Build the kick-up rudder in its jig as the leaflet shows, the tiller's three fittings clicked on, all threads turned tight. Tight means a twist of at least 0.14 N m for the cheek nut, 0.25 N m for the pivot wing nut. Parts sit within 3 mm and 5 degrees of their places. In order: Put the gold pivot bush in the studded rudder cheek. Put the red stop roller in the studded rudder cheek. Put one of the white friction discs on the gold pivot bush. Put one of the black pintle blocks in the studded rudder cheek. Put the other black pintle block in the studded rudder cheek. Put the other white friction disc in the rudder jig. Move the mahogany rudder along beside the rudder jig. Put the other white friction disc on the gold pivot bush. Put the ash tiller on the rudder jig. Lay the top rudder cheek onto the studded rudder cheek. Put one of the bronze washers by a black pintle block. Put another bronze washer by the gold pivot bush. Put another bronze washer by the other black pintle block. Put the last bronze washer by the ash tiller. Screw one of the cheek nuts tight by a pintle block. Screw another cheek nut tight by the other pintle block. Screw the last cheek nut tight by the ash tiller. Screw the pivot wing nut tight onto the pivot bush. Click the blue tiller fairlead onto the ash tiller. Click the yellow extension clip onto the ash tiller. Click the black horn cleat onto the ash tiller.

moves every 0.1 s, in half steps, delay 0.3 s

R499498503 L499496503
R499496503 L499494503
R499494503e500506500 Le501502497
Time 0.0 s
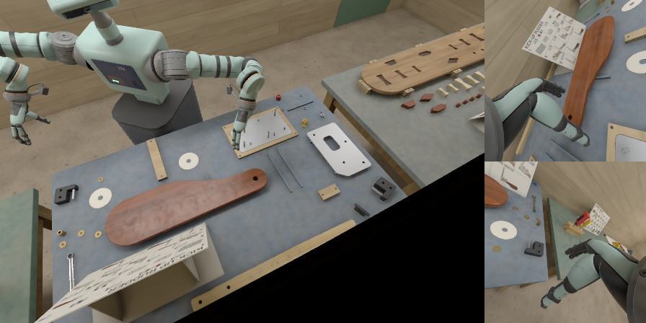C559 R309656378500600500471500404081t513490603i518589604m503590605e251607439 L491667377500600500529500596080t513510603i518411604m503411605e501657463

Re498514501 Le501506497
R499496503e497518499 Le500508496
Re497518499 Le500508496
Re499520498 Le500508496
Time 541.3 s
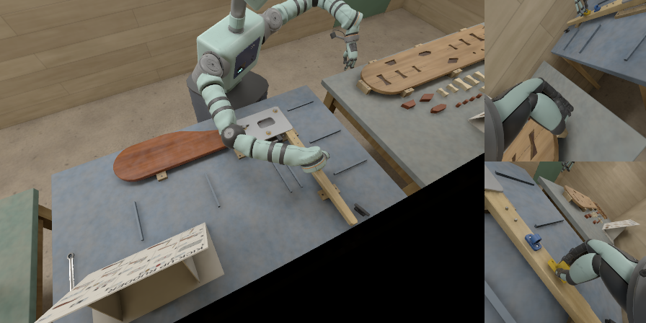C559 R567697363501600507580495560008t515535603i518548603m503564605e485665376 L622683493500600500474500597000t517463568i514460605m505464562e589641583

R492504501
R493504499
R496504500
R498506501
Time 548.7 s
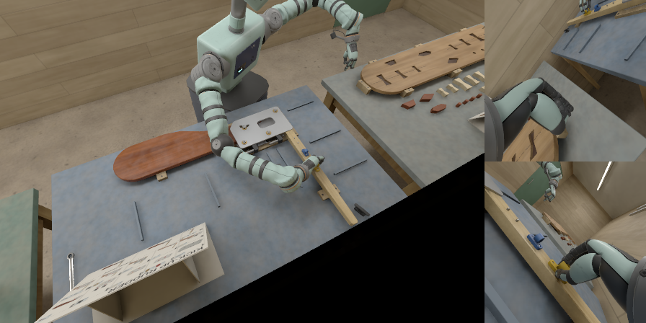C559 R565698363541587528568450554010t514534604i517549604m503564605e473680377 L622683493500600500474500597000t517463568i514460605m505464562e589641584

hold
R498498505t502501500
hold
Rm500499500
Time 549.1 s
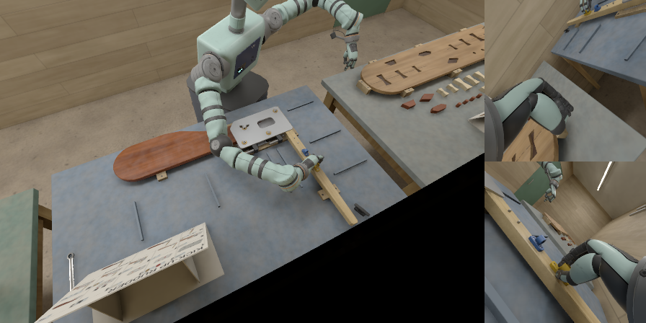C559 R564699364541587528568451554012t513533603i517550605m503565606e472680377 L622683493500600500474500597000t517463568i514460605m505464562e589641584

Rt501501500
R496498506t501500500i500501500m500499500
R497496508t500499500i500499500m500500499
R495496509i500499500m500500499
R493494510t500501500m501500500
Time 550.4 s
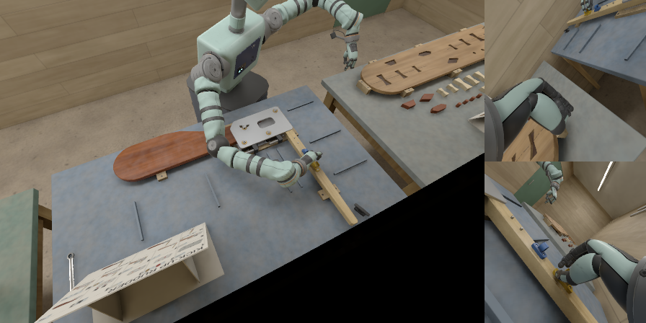C559 R563697368541587528568451554011t513533604i517550605m503564605e468681377 L622684493500600500474500597000t517463568i514460605m505464562e589641584

R498472501493502510500t500497500m500495500
R499468503488506521500m500496500
R500466504480510533500
R502468504475512542500
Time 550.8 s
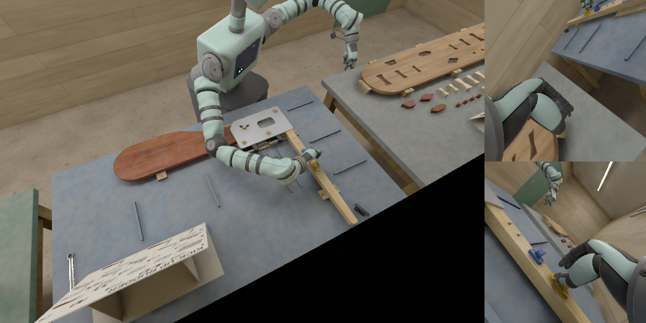C559 R562693368540588526569453555017t513526605i517554606m503558606e468678375 L622683493500600500474500597000t517463568i514460605m505464562e589641584

R502468504476514544500
R502470504479514540500
R498480501486508526500
hold
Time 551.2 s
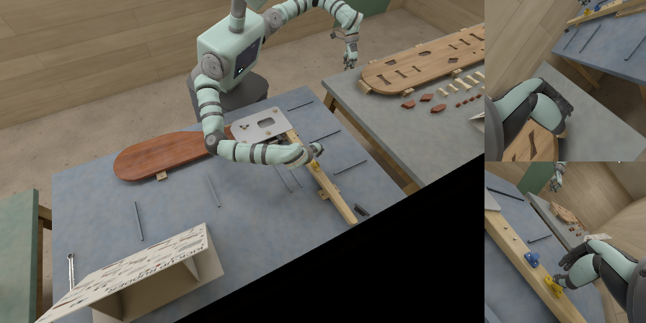C559 R562687368516598509582482554017t513524605i517554606m503555606e472664372 L622683493500600500474500597000t517463568i514460605m505464562e589641584

R498496501
R498496501500500500500
hold
hold
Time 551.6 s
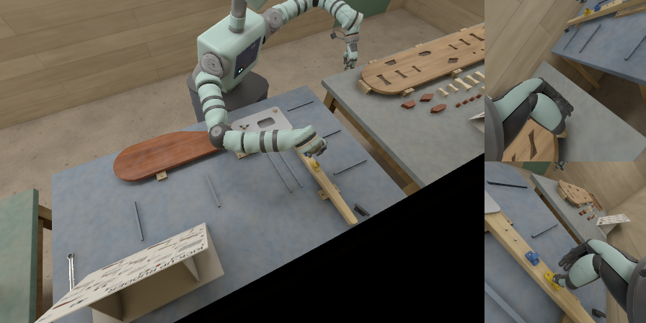C559 R562684368500600501586500550017t513524605i517554606m503555605e475659372 L622684493500600500474500597000t517463568i514460605m505464562e589641584

B500500499
B500501492
B501501480
B501502466
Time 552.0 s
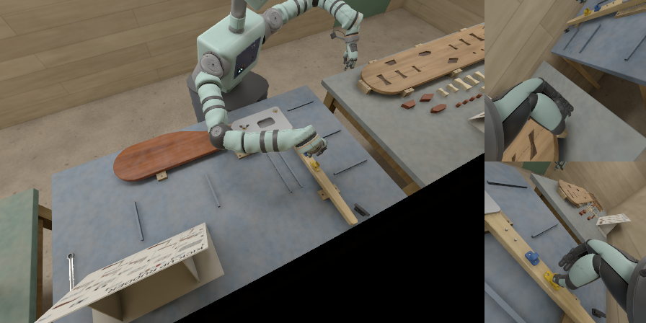C559 R561684368500600500587500550017t513524605i517554606m503555605e475659372 L622684493500600500475500597000t517463568i514460605m505464562e589641583

B501503453
B501504443
B501504435
B502504430
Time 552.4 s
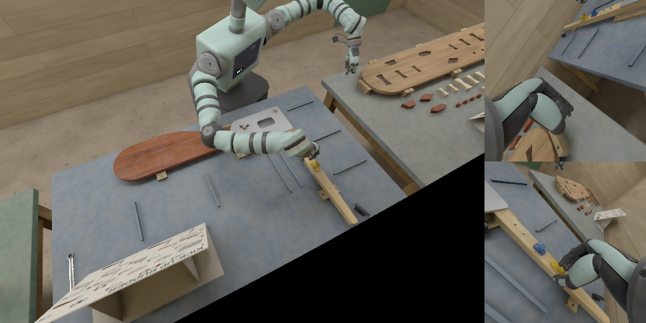C559 R549684360500600500591500541017t513524605i517554606m503555605e463659373 L621684479500600500484500599000t517463568i514460605m505464562e597641572

B502504429
B502504431
B502504436
B501503444
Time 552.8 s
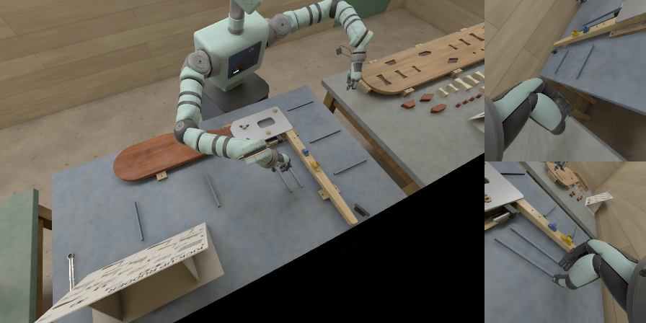C559 R518684349500600500598500522017t513524605i517554606m503555605e437659379 L614684450500600500505500600000t517463568i514460605m505464562e610641546

B501502455
B501502467
B500501481
B501501491
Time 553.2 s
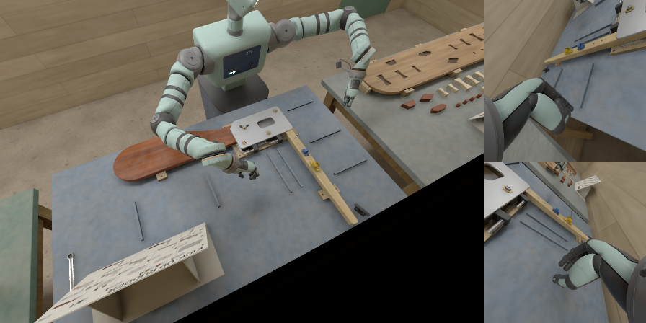C559 R492684345500600500600500504017t513524605i517554606m503555605e417659389 L604683428500600500522500598000t517463568i514460605m505464562e616641523

B503502488
B506503475
B510505461
B513507449
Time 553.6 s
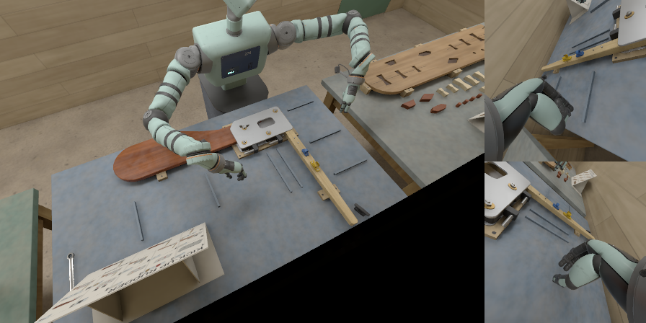C559 R483684344500600500600500498017t513524605i517554606m503555605e412659392 L600683420500600500528500596000t517463568i514460605m505464562e618641516

B516507440
B517508433
B518509429
B518508429
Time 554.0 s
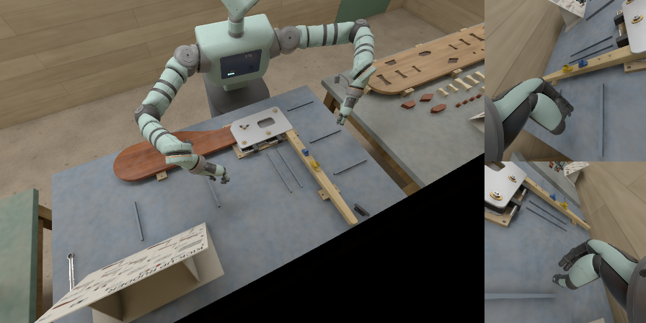C559 R465684341500600500599500484017t513524605i517554606m503555605e400659399 L591684400500600500541500591000t517463568i514460605m505464562e622641491

B517508432
B516507438
B514506447
B511505459
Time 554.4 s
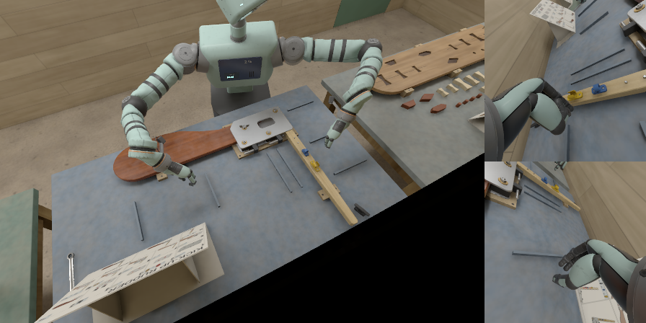C559 R436684342500600500593500464017t513524605i517554606m503555605e385659413 L572684372500600500560500580000t517463568i514460605m505464562e622641455

B507504472
B503502486
hold
hold
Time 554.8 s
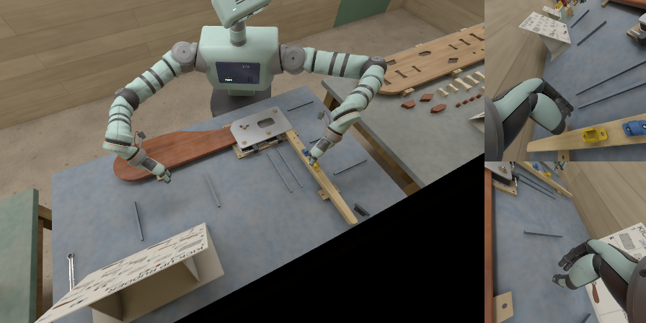C559 R418684346500600500587500451017t513524605i517554606m503555605e377659422 L556684357500600500570500571000t517463568i514460605m505464562e618641433

R499498503
hold
hold
hold
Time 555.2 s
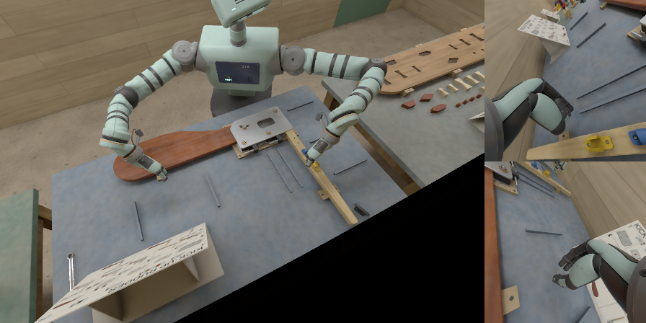C559 R418684346500600500587500451017t513524605i517554606m503555605e377659423 L556683358500600500570500571000t517463568i514460605m505464562e617641432

hold
hold
Lt500500503i500496501m500500501
Lt499503519i499482504m500498513
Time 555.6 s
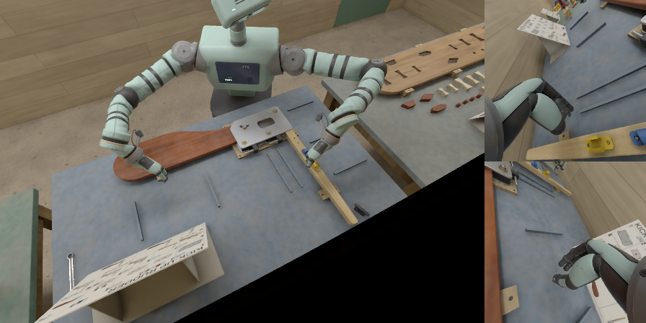C559 R418684346500600500587500451017t513524605i517554606m503555605e377659423 L556684357500600500570500571000t517463568i514460605m505464562e617641432

Lt497520534i500467503m499486531
Lt496541533i502460500m498460540
Lt496544519i504471498m499450530
Lt498530504i504480496m500465513
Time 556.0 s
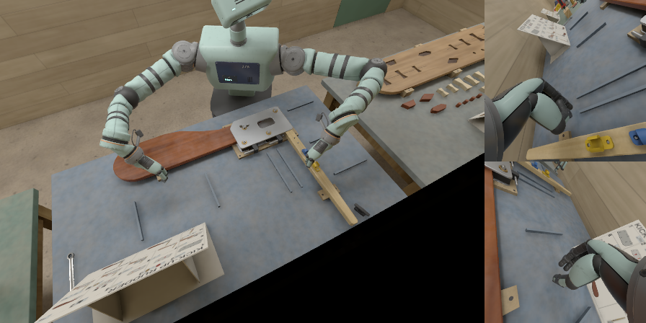C559 R418684346500600500587500451017t513524605i517554606m503555605e377659423 L556684357500600500570500571000t516466585i514444608m505462576e617641432

Lt499515497m500481500
Lm500491499
hold
hold
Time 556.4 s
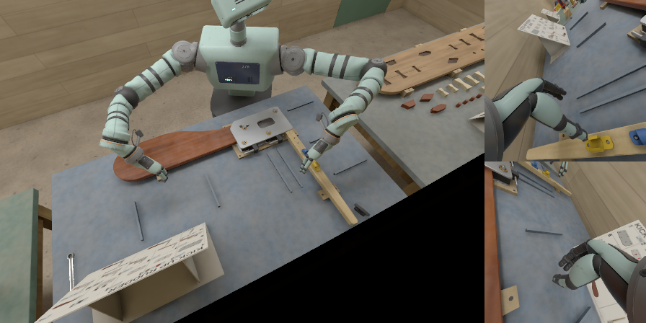C559 R418684346500600500587500451017t513524605i517554606m503555605e377659423 L556684358500600500570500571079t513507604i518413605m504417605e617641432

L522498486499500498500t500493501i500505501m500503500
L545500469497502497500t500487501i500510501m500510500
L563500454496502495500t500484501i500514500m500512500
L574500446496502495500t500486500i500512500m500512500
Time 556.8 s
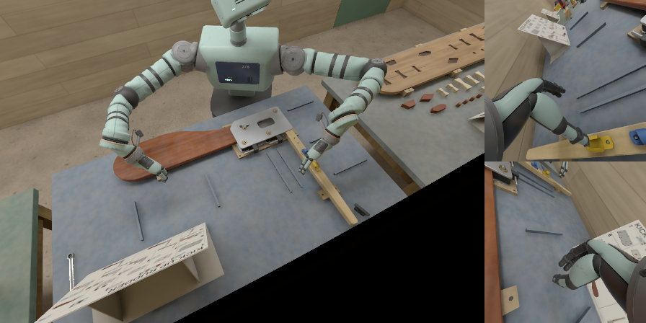C559 R418684346500600500587500451017t513524605i517554606m503555605e377659423 L558684356500600500570500571080t512509603i518412605m503411605e617641432

L579502442494502496500t500487500i500511500m500512500
L581502441493500494500t500493500i500512500m500512500
L579500442494500492500t500493500i500505500m500512500
L579500442494502492500t500495500i500505500m500505500
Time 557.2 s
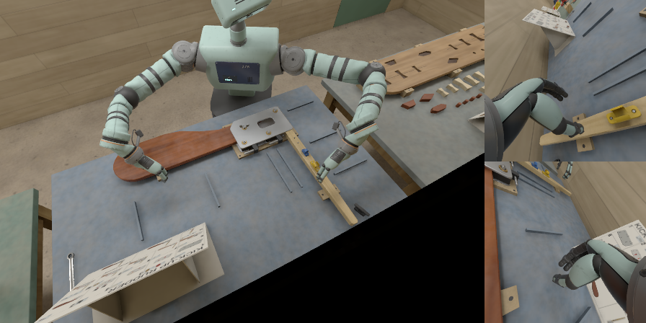C559 R418684346500600500587500451017t513524605i517554606m503555605e377659423 L576685342503600496572501570049t513490604i518430605m504428605e616645429

L579502442493502494500i500503500m500504500
L577508443493500494500m500501500
L569522449492500493500t501488498i500509498m500505499
L558536458494502492500t500498500i500502500m500501500
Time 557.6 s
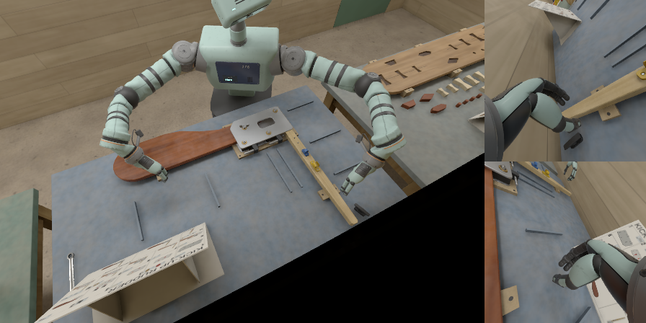C559 R418684346500600500587500451017t513524605i517554606m503555605e377659423 L592685331506600493573501569036t513485604i518436605m504436605e612650420

L535542475t501489498i500507499m500504499
L512540492496500495500t500505501i500496501m500499501
L503524501
L499506503
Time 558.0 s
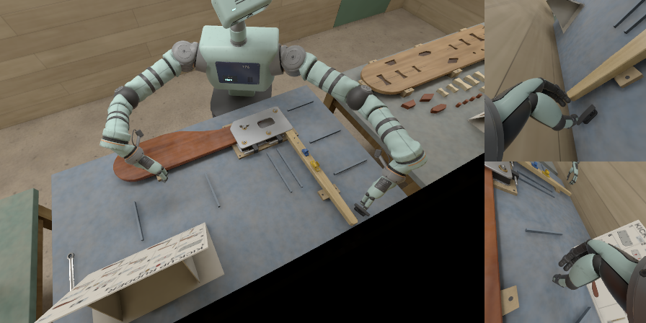C559 R418684346500600500587500451017t513524605i517554606m503555605e377659423 L605693321509599490574500567026t513479604i518441605m504439605e603655410

Lm500499500
hold
hold
hold
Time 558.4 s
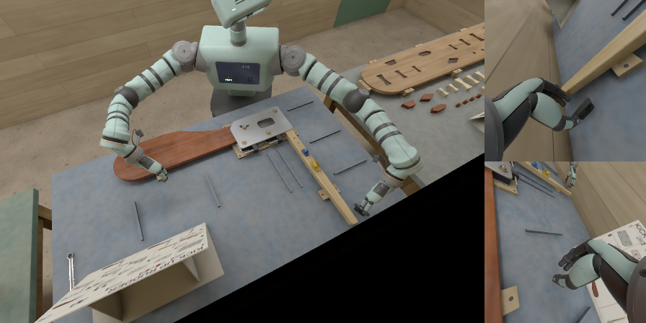C559 R418684346500600500587500451017t513524605i517554606m503555605e377659423 L605697321510599488574500568033t513483604i518438605m504438605e603657411

L495510502
L489524501500502500500
L491528500500504500500
L494526501
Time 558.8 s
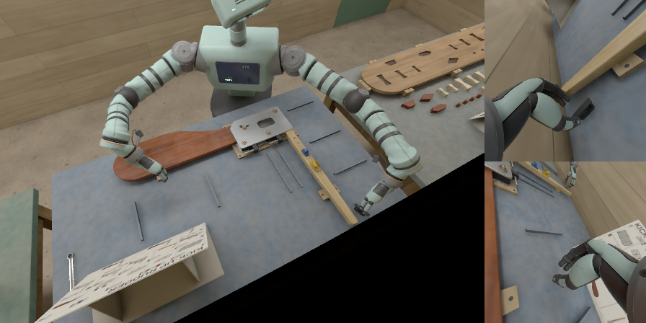C559 R418684346500600500587500451017t513524605i517554606m503555605e377659423 L605699320511599488574500567033t513483604i518438605m504438605e603658411

L496522502
L498516505
L498512505
L499510503
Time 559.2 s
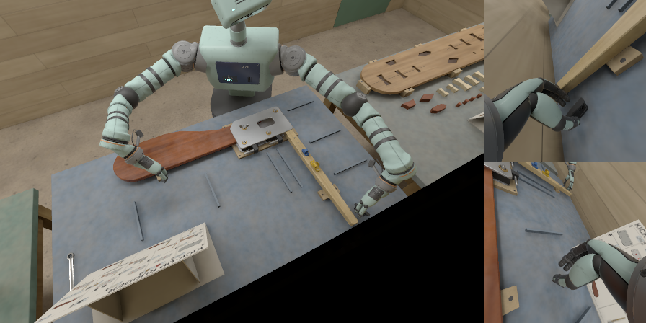C559 R418684346500600500587500451017t513524605i517554606m503555605e377659423 L604705320510599488575500566033t513483604i518438605m504437605e602661410

L499506503
hold
hold
hold
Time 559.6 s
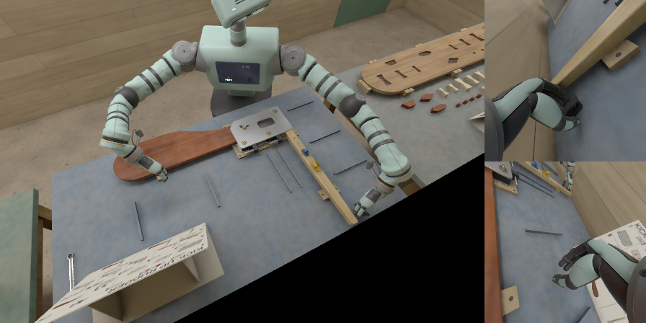C559 R418684346500600500587500451017t513524605i517554606m503555605e377659423 L604708320510599488575500566033t513483604i518438605m504437605e601662410

hold
L497496503
hold
L497496503
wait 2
Lt500497500i500503500m500503500
Lt500495500i500505500m500505500
Lt500495500i500505500m500505500
Lt500495500i500505500m500505500
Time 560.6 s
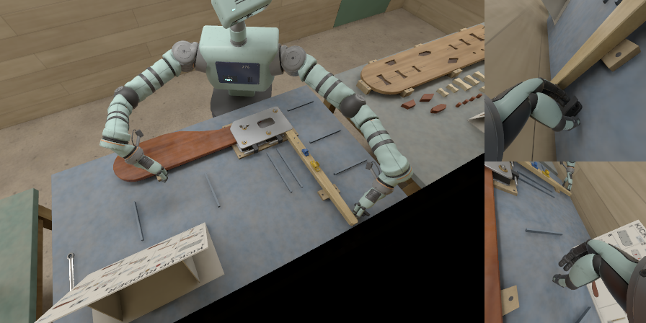C559 R418684346500600500587500451017t513524605i517554606m503555606e377659423 L604708320510599488575500566032t513483604i518438605m504438605e601662410

Lt500496500i500505500m500505500
Lt500496500i500505500m500505500
Lt500496500i500505500m500505500
Lt500496500i500505500m500505500
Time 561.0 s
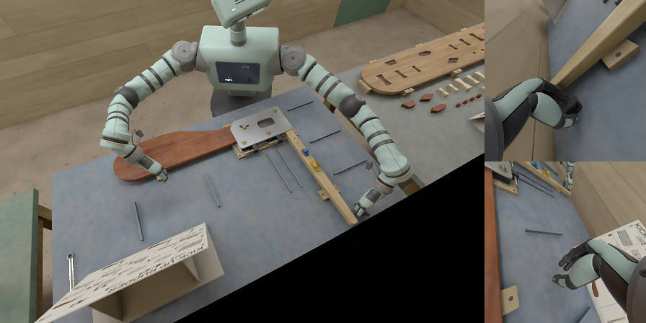C559 R418684346500600500587500451017t513524605i517554606m503555606e377659423 L604708320510599488575500566019t513477605i518445605m504445605e601662410

Lt500496500i500505500m500505500
Lt499500500i500501500m500505500
Lm500506500
Lt500495499i500504499m500501499
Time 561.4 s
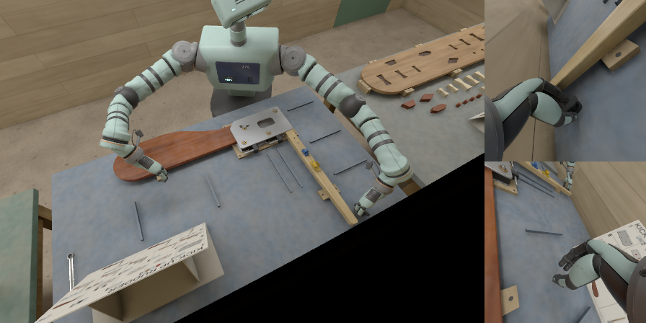C559 R418684346500600500587500451017t513524605i517554606m503555605e377659423 L604708320510599488575500566011t513474605i518449606m504450606e601662410

L499496503t501490497i499507498m500501498
L499490503t501488497
L497480503t501491498m500502499
L498474505t501491498m500503499
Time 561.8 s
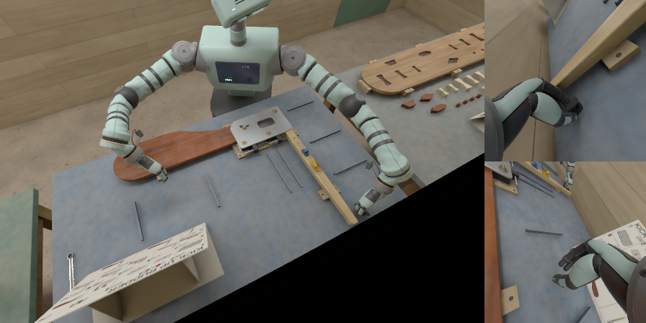C559 R418684346500600500587500451017t513524605i517554606m503555605e377659423 L604708320510599488575500566009t513474605i518451605m503452605e601662410

L498472505i500507498m500504499
L497458503t501489497
L496442506500502500500t501488496i500508497m500505498
L489428518500504500500i500509497e514464507
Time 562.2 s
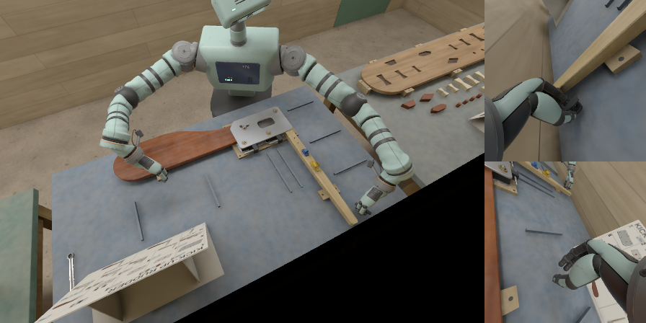C559 R418684346500600500587500451017t513524605i517554606m503555605e377659423 L604703320510599488575500566008t513472605i517451605m503451605e602660410

L476422533500506500500
L462438557501508502500t501487496m501505498
L448462579501508502500t501485495i499510496m501506497
L441480588501510502500t501484494i499511496
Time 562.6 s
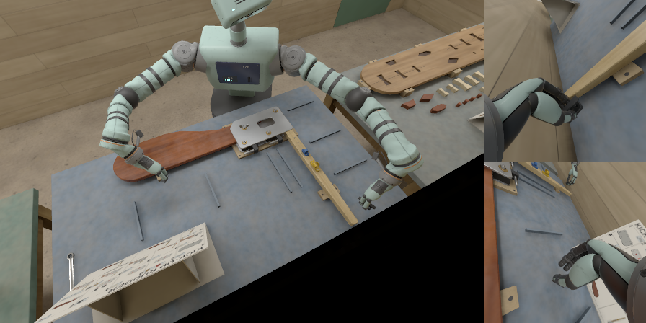C559 R418684346500600500587500451017t513524605i517554606m503555605e377659423 L601689323511599488577500564007t513472605i518452606m503452605e607653414

L438492590501510502500t501483494m500507497
L435498589503510501500
L436498591503510503500
L438498590502510504500
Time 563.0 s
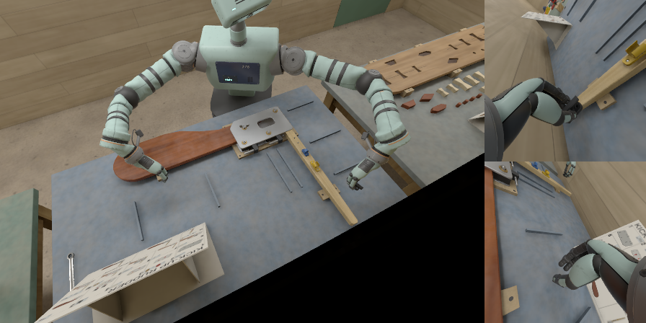C559 R418684346500600500587500451017t513524605i517554606m503555606e377659423 L589684341510599486581500559007t513472604i519453606m503452605e617646430

L438498590501510502500
L438496590501510502500
L438498590503510503500
L438498590503510503500
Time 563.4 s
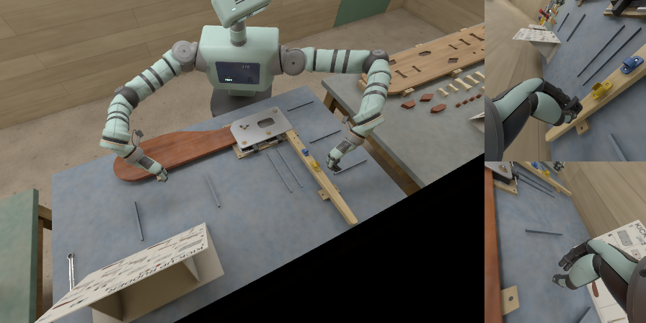C559 R418684346500600500587500451017t513524605i517554606m503555605e377659423 L575684360509599486584500553006t513472605i519453606m503452605e620634444

L438498590501510502500e483442534
L440502589501510502500e483456530
L442510586501510502500e486468522
L455524569501508502500
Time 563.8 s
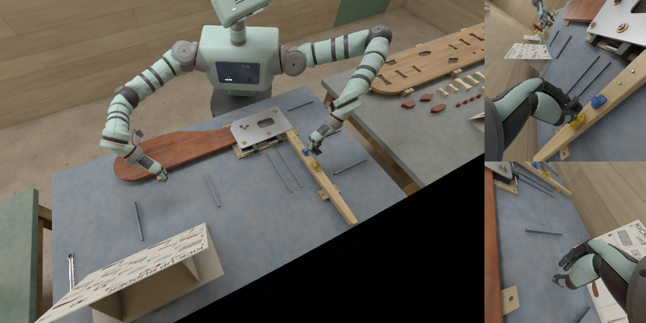C559 R418684346500600500587500451017t513524605i517554606m503555605e377659423 L561684379508599486588500548006t513472605i519453606m503452605e616618453

L467534548501506502500
L483538525503504501500
L494530511
L500516504t502485495i498509496m501506497
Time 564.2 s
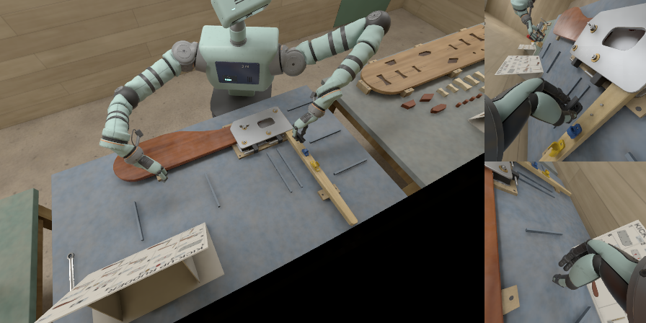C559 R418684346500600500587500451017t513524605i517554606m503555605e377659423 L550690394507599485590500543006t513472605i519453606m503452605e614612455

L499504503t502488496i498508497m501505498
hold
Li499508497
L502496504500502500500
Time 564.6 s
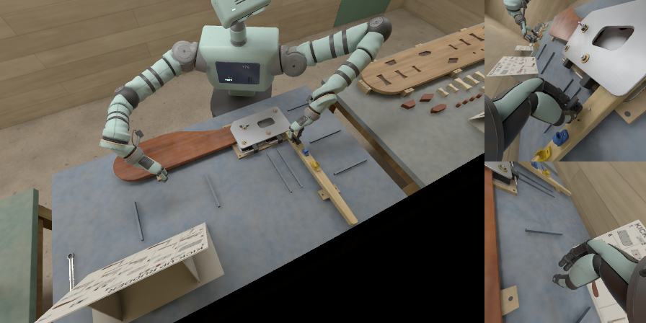C559 R418684346500600500587500451017t513524605i517554606m503555606e377659423 L550695395507599486591500542007t513472605i518453605m503452605e615615453

hold
hold
hold
hold
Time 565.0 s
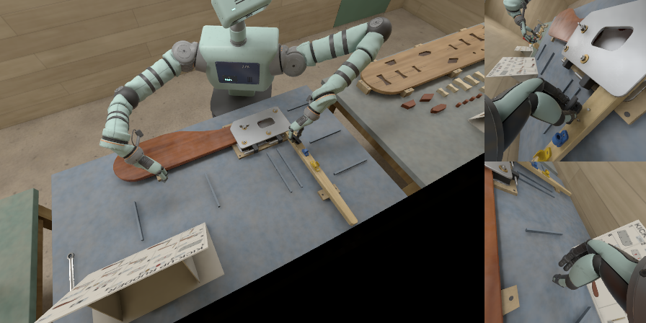C559 R418684346500600500587500451017t513524605i517554606m503555605e377659423 L550694395507599486591500541007t513472605i517452606m504452606e615615453

L501498502
L503498501
hold
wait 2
L505498511501508502500
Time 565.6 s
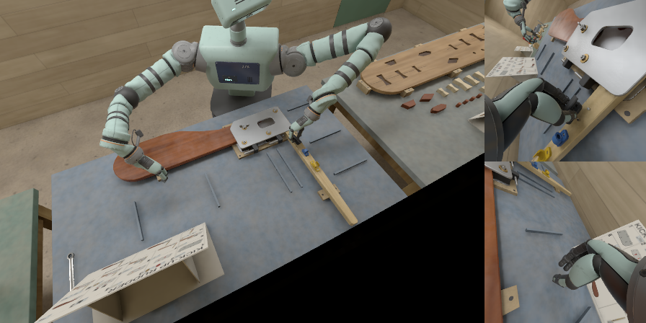C559 R418684346500600500587500451017t513524605i517554606m503555606e377659423 L550695395507599486591500541007t513472605i517452606m504452606e615616453

L510498517500514504500
L509498516500514504500
L508498514500510504500
L504502509501506502500
L502506504
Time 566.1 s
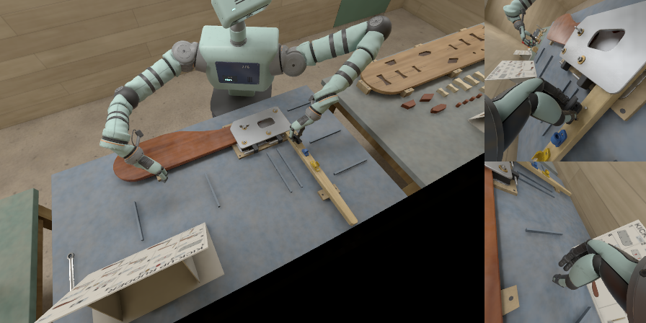C559 R418684346500600500587500451017t513524605i517554606m503555605e377659423 L551695397503599486594502534007t513472605i517452606m504452606e615615455

L501506502
L501504502
L502506504
L502506504t500487496
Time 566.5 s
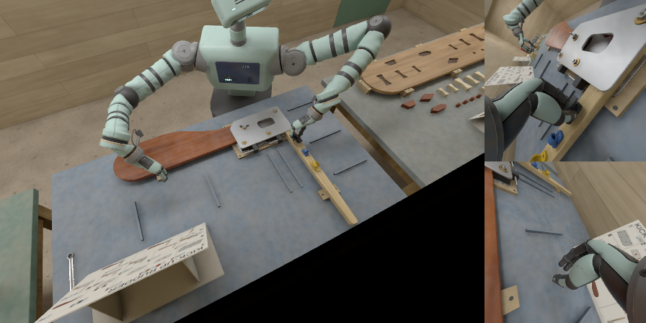C559 R418684346500600500587500451017t513524605i517554606m503555605e377659423 L552696398502599486595503531007t513472605i517452606m504452606e616616455

L503508501t500486495i500510496m500505497
L502506499t500487496i500509497m500505498
L503504501
Lt501485495i499509496
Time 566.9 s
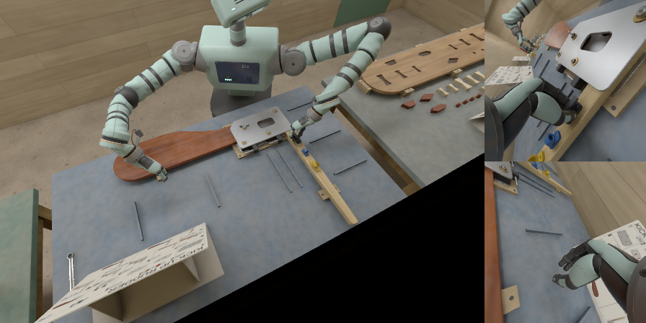C559 R418684346500600500587500451017t513524605i517554606m503555605e377659423 L551698398502599486595503531007t513472605i517453606m504452606e616617454

Lt501483494i499510496m500506497
hold
hold
L503508503t503475489i498515493m501508496
L502512504t504470486i498519491m501510495
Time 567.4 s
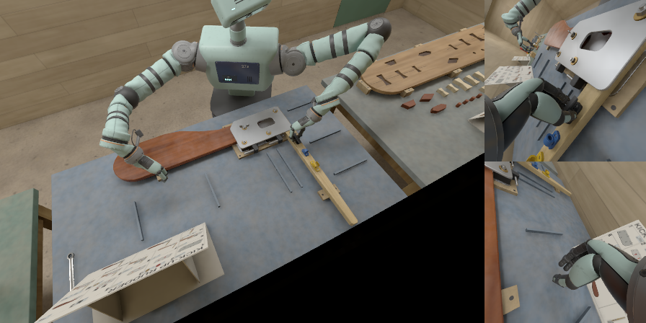C559 R418684346500600500587500451017t513524605i517554606m503555605e377659423 L551698398502599486595503531006t513472605i518453605m503453605e616617454

L503516501t504470485
L504518498t505469485i501519491
hold
L505520502
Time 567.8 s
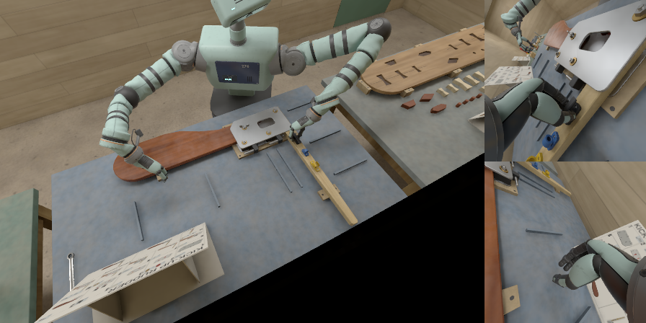C559 R418684347500600500587500451017t513524605i517554606m503555605e377659423 L551698398502599486595503531006t512472605i516454605m504453605e616617454

hold
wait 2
L503512503
L503504503
L502498504
